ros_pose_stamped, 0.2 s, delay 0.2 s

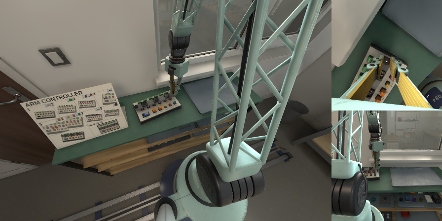R 581 -53 923, 0 0 -100, -87 -49 0, 22. Base. Camera 49 187 1495, 55 -18 -82, -31 -95 0
pose: {position: {x: 0.5809, y: -0.0533, z: 0.9231}, orientation: {x: 0.864, y: -0.504, z: -0.001, w: 0.001}}
gripper: {position: 0.0221}
base: {forward: 0.0000, left: 0.0000, turn_left: 0.000}

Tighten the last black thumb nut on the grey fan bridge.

pose: {position: {x: 0.5808, y: -0.0534, z: 0.9241}, orientation: {x: 0.652, y: -0.758, z: -0.001, w: 0.000}}
gripper: {position: 0.0134}
base: {forward: 0.0000, left: -0.0001, turn_left: 0.000}
